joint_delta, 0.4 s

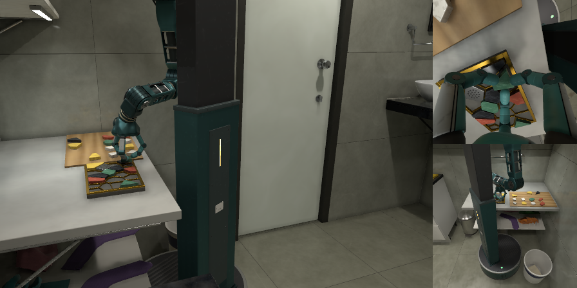R joints -102 -21 110 -40 -93 -84, 113 175 41, 0 0 -100, -100 -10 0, 23, tips 0 -20 136, 16 9 137, -17 10 136. Torso joints 810. Base. Camera -887 925 470, 59 -75 -29, -78 -62 1

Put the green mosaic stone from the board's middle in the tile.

R493505482497498511485t500505497i493496496m506495495 B500500500
